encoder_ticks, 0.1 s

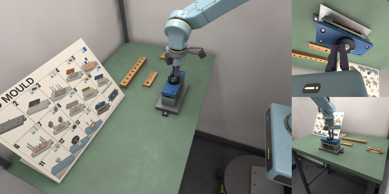R joints 11 32 19 95 -30 64 -41, 584 23 124, 0 0 -100, -60 80 0, 8. Torso joints 516. Camera 440 576 570, 33 -62 -71, -91 -41 -6
2170,2412,2266,3134,1710,2776,1581,8,516

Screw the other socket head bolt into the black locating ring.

2117,2405,2192,3133,1759,2764,1860,7,516
